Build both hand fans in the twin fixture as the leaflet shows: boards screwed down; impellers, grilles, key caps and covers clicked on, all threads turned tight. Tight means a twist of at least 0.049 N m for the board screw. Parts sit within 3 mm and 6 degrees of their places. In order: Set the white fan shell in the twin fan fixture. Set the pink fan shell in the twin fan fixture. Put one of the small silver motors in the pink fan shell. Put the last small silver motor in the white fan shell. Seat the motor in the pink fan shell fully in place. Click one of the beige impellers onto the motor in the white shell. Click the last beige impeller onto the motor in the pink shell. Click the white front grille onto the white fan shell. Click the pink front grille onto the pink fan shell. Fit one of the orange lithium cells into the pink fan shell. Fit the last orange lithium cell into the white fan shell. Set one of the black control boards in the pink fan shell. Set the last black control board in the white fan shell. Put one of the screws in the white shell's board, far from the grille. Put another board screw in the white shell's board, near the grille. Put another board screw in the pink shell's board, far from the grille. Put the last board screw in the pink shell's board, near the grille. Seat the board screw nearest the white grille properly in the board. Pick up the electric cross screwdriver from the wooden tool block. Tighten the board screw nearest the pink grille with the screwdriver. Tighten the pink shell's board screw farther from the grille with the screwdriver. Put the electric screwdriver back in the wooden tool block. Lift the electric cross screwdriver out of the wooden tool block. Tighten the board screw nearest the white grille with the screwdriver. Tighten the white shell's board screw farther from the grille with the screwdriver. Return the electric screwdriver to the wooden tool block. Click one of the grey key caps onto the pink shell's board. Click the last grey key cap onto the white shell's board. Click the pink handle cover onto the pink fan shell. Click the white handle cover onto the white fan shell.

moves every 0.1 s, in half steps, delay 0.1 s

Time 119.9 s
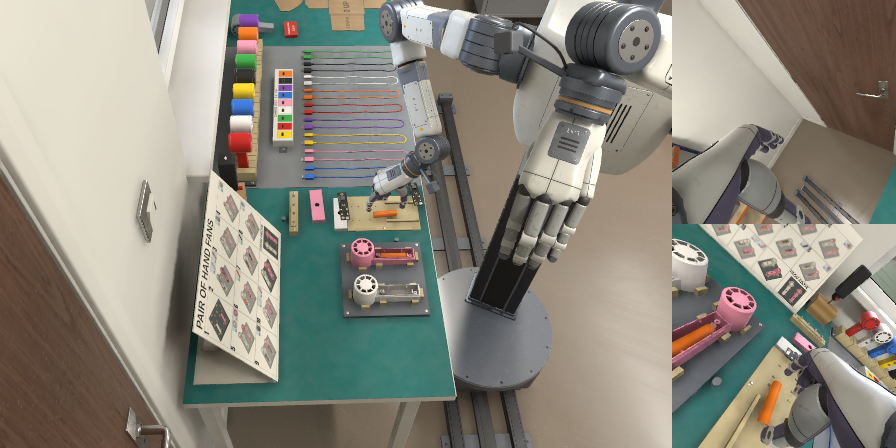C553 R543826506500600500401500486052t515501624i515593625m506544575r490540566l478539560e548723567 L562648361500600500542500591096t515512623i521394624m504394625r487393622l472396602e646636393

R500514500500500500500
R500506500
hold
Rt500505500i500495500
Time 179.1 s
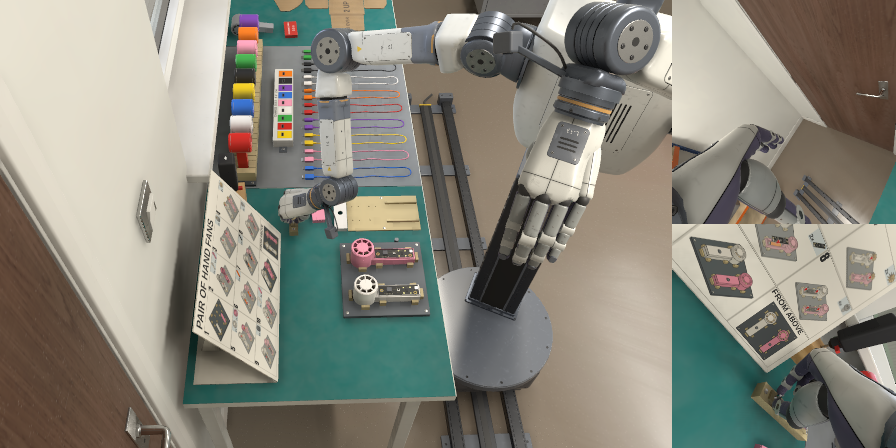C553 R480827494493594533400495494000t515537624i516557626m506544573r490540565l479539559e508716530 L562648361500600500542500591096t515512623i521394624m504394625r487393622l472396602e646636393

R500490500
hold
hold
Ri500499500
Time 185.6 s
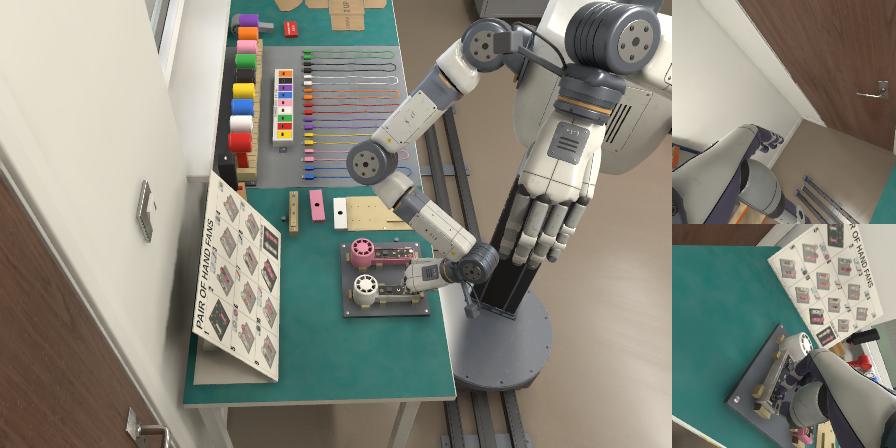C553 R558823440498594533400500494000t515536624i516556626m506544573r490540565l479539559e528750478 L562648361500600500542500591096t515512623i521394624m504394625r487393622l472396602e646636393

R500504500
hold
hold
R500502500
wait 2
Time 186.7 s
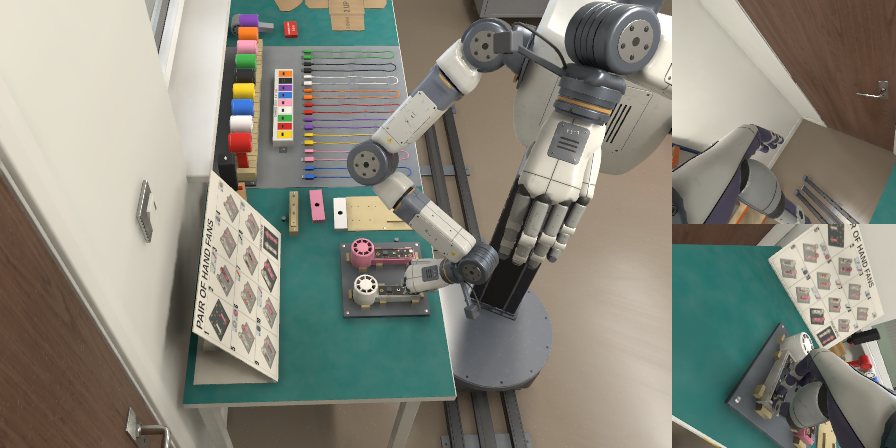C553 R558824440498594533400499494000t514535624i516556625m506544573r490540565l479539559e528750478 L562648361500600500542500591096t515512623i521394624m504394625r487393622l472396602e646636393

R500502500t500499500
hold
Ri499503501
hold
R500500500i499503501
R500498500i499504500
R500494500
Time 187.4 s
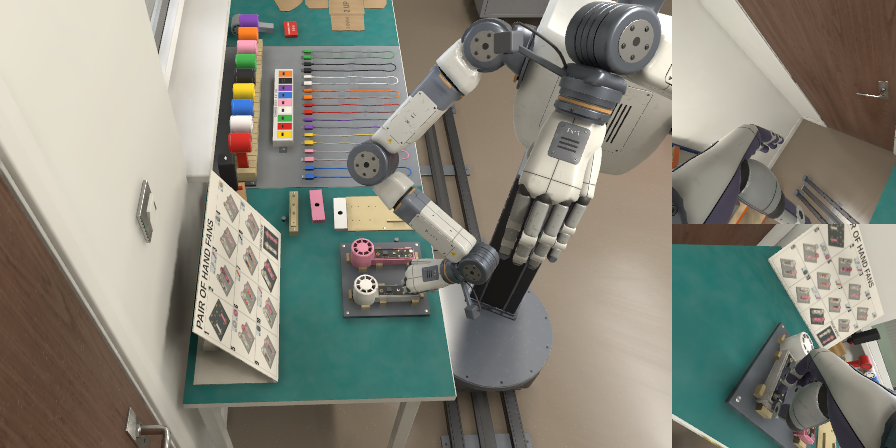C553 R558824440498594533400499494004t514533624i516560626m506544573r490540565l479539559e528750478 L562648361500600500542500591096t515512623i521394624m504394625r487393622l472396602e646636393

Ri500502500
R498496499i500499500m500500501r500500501l500500501
Ri500499500
hold
Rm500500501
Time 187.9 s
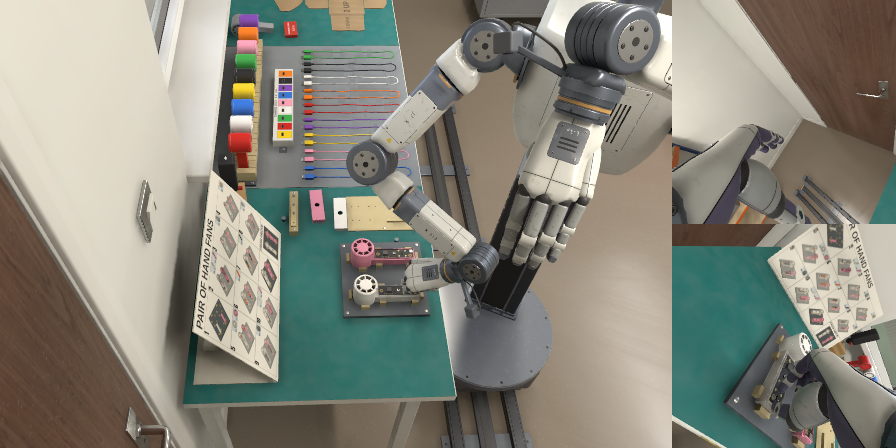C553 R558823440498594533400500494004t514533624i515561626m506544574r490540566l479539559e528750478 L562648361500600500542500591096t515512623i521394624m504394625r487393622l472396602e646636393

R499498502t501498500i500501500
R495484506
R487468513e474476500
R462464534t500499500e454462519
R437468555502500501500e442454546
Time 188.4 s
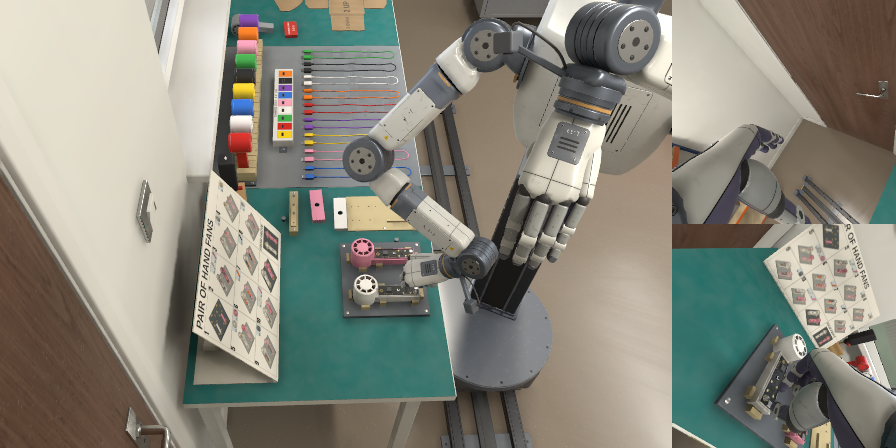C553 R556819441498594533400500494006t515531624i516562626m506544574r490540566l479539559e525748479 L562648361500600500542500591096t515512623i521394624m504394625r487393622l472396602e646636393

R422474570e439450569
R421476575502500501500e442444574
R420478576e447438578
R418482575500500503500e453434580
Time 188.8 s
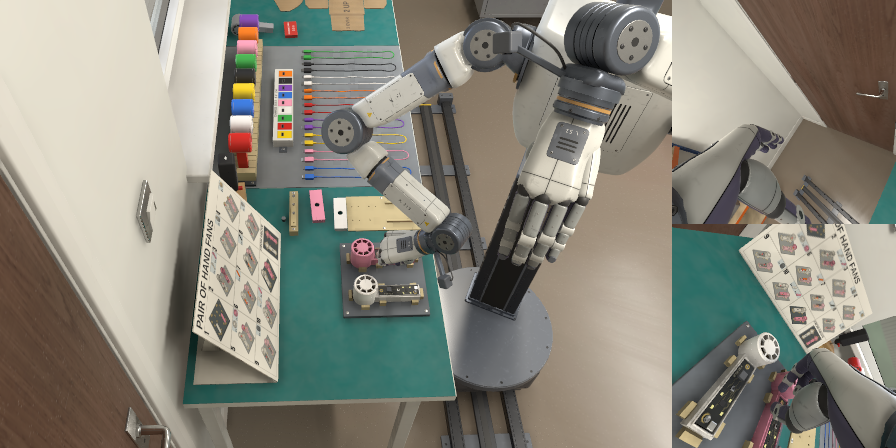C553 R541813455497594534400499494007t515531624i516562626m506544574r490540566l479539559e513738490 L561648362500600500542500591096t515512623i521394624m504394625r487393622l472396602e646636393

R417486574e460432578
R417492574e466430576
R417496577e473428571
R417500577500500503500
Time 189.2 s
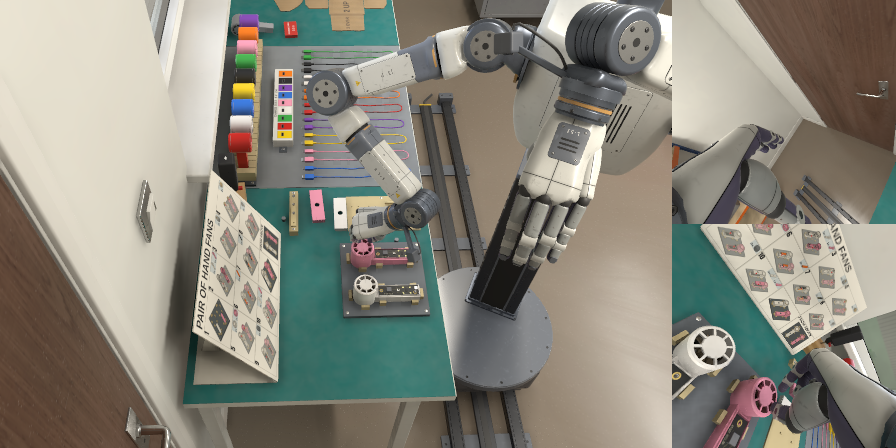C553 R524811470496594534400498494007t515531624i516562626m506544574r490540566l479539559e505725506 L562648361500600500542500591096t515512623i521394624m504394625r487393622l472396602e646636393

R417502577
R417506577
R418510575499500502500
R417516574
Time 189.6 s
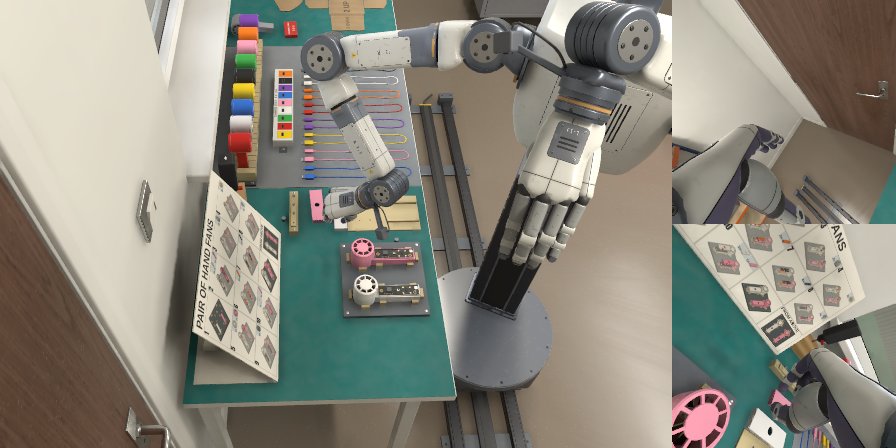C553 R508812485495594534400497494007t515531624i516562626m506544574r490540566l479539559e502711519 L562648361500600500542500591096t515512623i521394624m504394625r487393622l472396602e646636393

R418522572
R421528572500500503500
R423530569
R428530566
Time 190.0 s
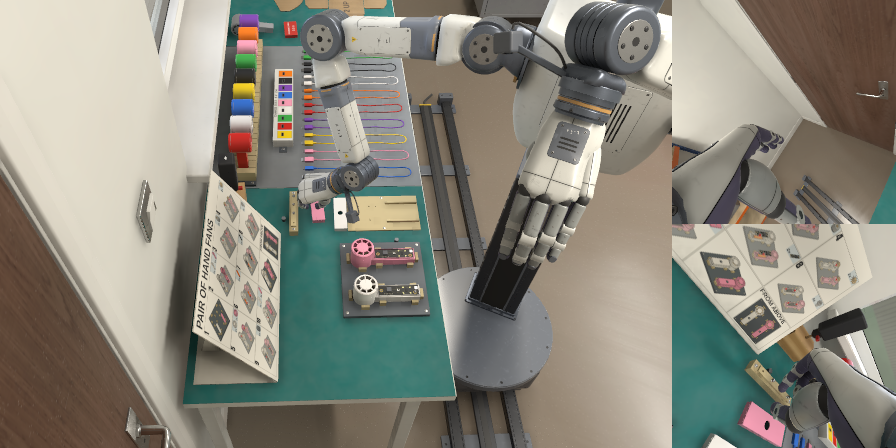C553 R491817500494594534400495494007t515531624i516562626m506544574r490540566l479539559e502703526 L562648361500600500542500591096t515512623i521394624m504394625r487393622l472396602e646636393

R441524553
R460518537
R480510518
hold
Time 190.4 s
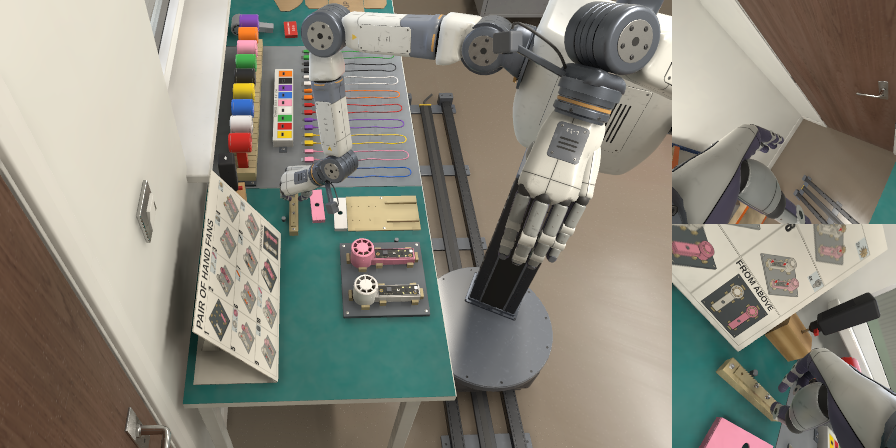C553 R480821509494594533400495494007t515531624i516562626m506544574r490540566l479539559e502701527 L561648361500600500542500591096t515512623i521394624m504394625r487393622l472396602e646636393

hold
hold
hold
R498516499
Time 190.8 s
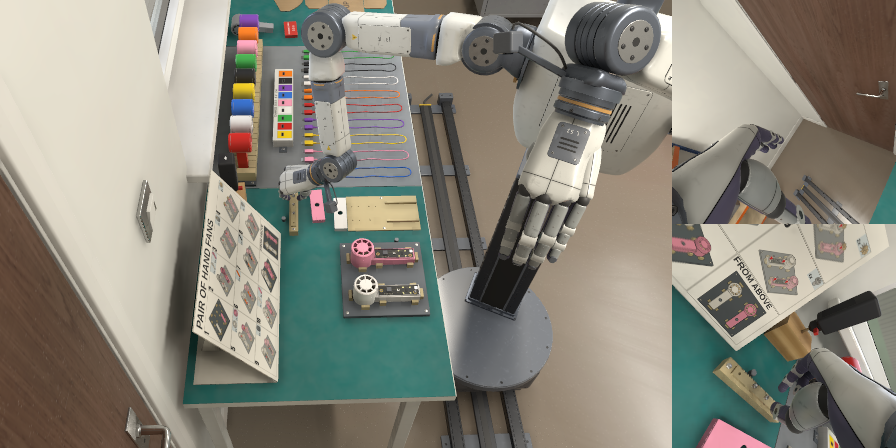C553 R480821510493594534400495494007t515531624i516562626m506544574r490540566l479539559e502701527 L562648361500600500542500591096t515512623i521394624m504394625r487393622l472396602e646636393

R498530499502498501500
R500534497
R498526499
R500514500
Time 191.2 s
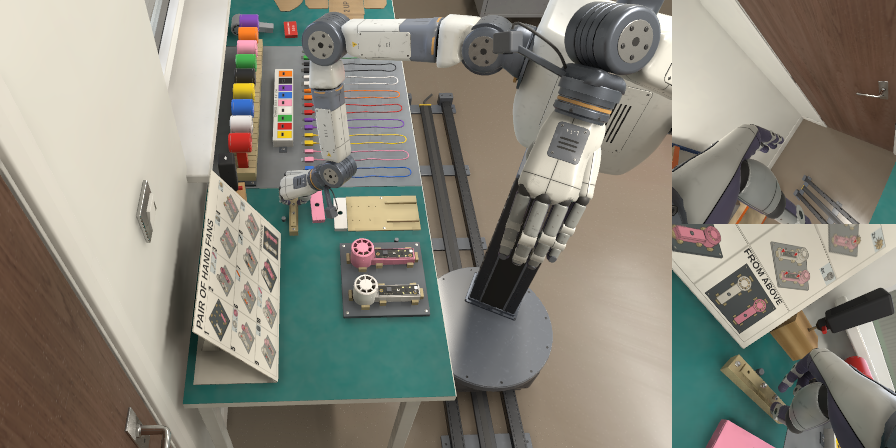C553 R480826509493594534400495493007t515531624i516562626m506544574r490540566l479539559e503705526 L562648361500600500542500591096t515512623i521394624m504394625r487393622l472396602e646636393

R502506501
hold
hold
hold
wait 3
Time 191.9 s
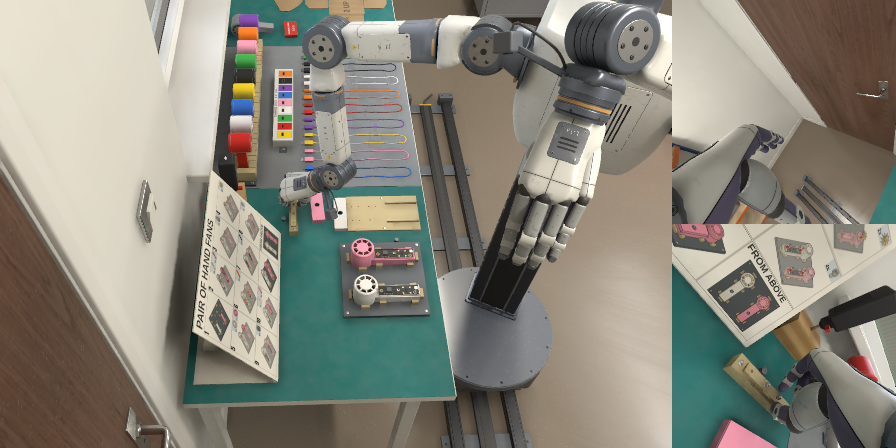C553 R480828509493594534400494493007t515531624i516562626m506544574r490540566l479539559e503707525 L562648361500600500542500591096t515512623i521394624m504394625r487393622l472396602e646636393

Rt500505500i501495500
hold
Rt500505500i500494500
Rt500505500i500494500
Rt500501500i500496500
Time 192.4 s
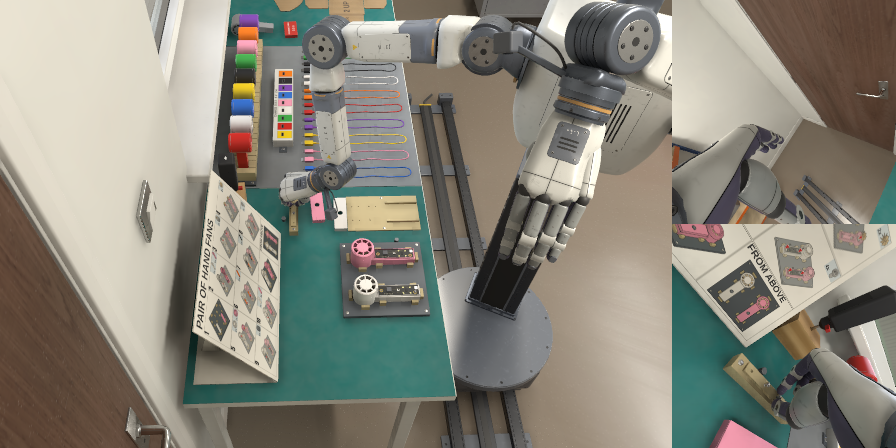C553 R480828509493594534400494493000t515536625i516557626m506544574r490540566l479539559e503707525 L562648361500600500542500591096t515512623i521394624m504394625r487393622l472396602e646636393

Ri500498499m500500499
Rt500501499i500499499r500500499l500500499
Ri500500499m500500498
hold
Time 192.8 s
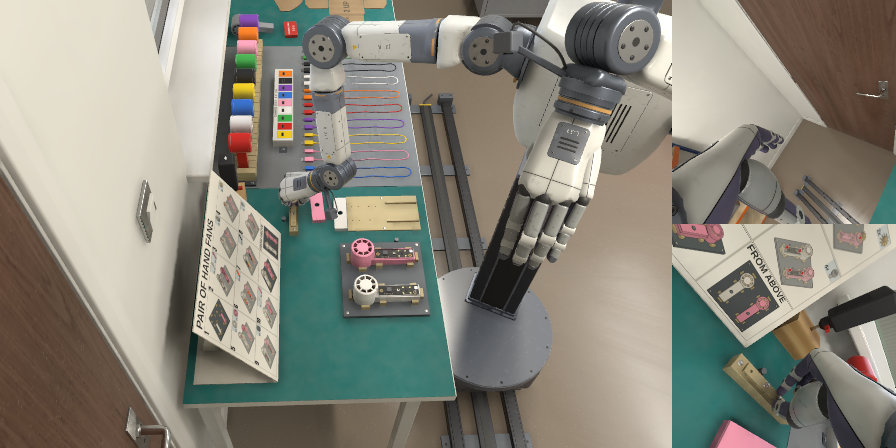C553 R480828509492594534400494493000t515536625i516556626m506544574r490540565l479539559e503707525 L562648361500600500542500591096t515512623i521394624m504394625r487393622l472396602e646636393

R500500500t500502500i500498500
hold
R500498500
Rt500503499i500497499
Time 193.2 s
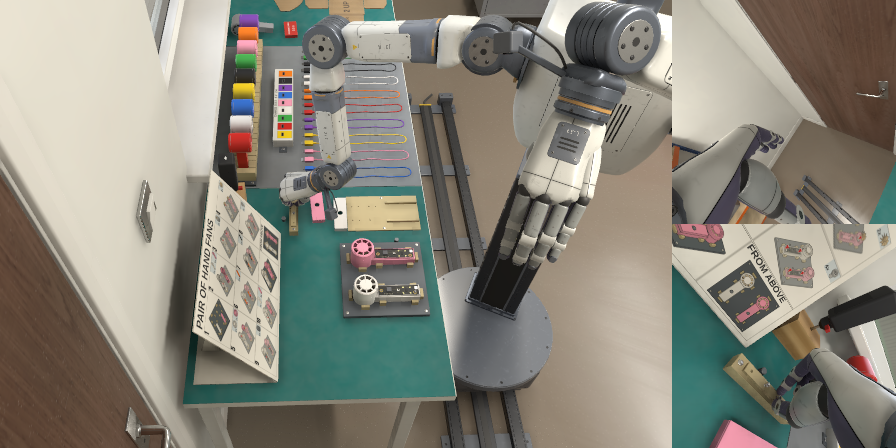C553 R480827509493594534400494493000t515536625i516556626m506544572r490540565l479539558e503707525 L562648361500600500542500591096t515512623i521394624m504394625r487393622l472396602e646636393

hold
R500498500
R500496500
R500494500
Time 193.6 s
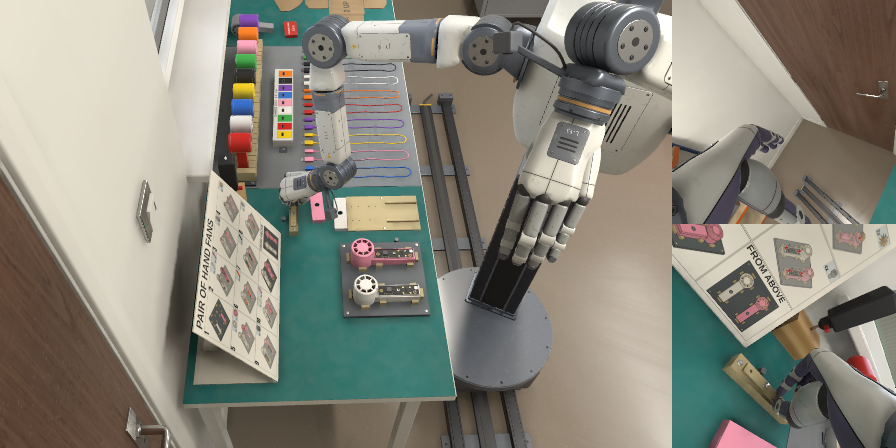C553 R480827510493594534400494493000t515537624i516556626m506544572r490540565l479539558e503707525 L562648361500600500542500591096t515512623i521394624m504394625r487393622l472396602e646636393

R500490500
R500490500
hold
hold
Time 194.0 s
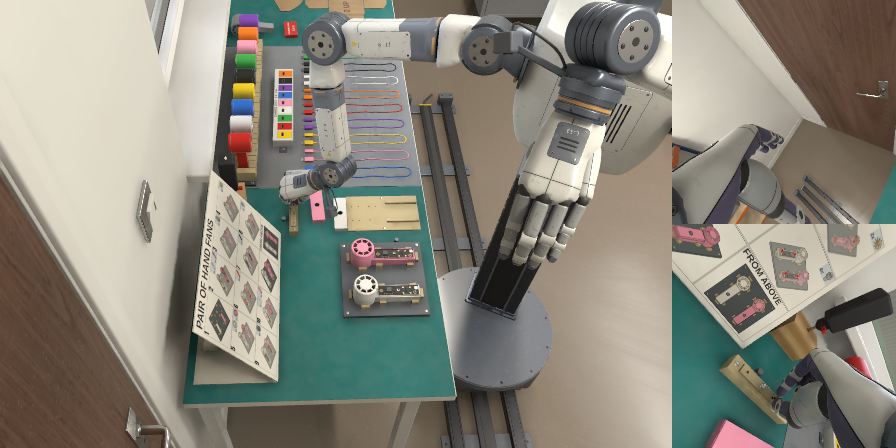C553 R480825509493594534400494493000t515537624i516556626m506544572r490540565l479539558e503705526 L562648361500600500542500591096t515512623i521394624m504394625r487393622l472396602e646636393

hold
R508486491498496499500
R518470478498488499500
R534452458495474496500
R551446444494462495500
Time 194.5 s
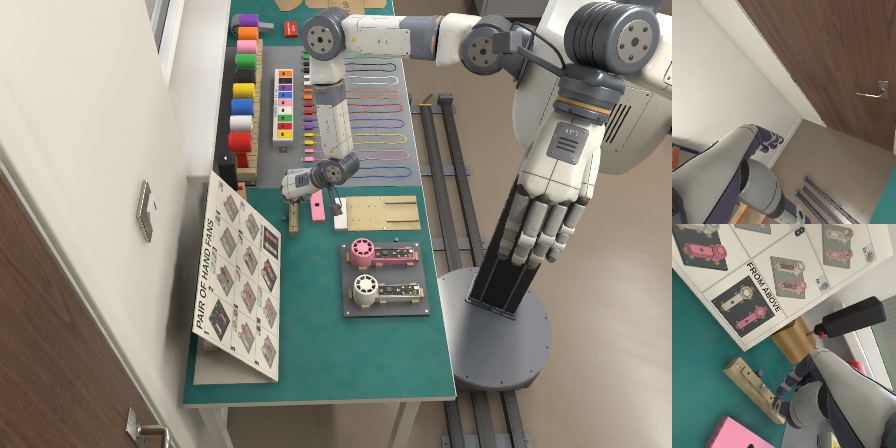C553 R482822507491594533401495488000t515537624i516556626m506544572r490540565l479539558e502703527 L561648361500600500542500591096t515512623i521394624m504394625r487393622l472396602e646636393

R561440431494454495500
R565444427494452495500
R566452422495452496500
R567464421495452496500
